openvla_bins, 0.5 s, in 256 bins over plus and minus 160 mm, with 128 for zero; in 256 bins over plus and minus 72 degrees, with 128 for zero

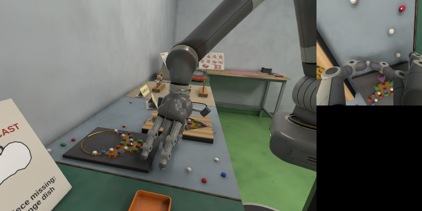R 44 132 571, -10 96 26, -52 17 -84, 6, tips 0 -19 158, 30 112 167, 0 10 160, -30 113 166. Base. Camera 1134, 5 -94 -33

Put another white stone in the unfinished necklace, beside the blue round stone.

153 82 210 129 102 119 0 128 128 128 128 122 132 128 128 128 128 121 132 128 128 128
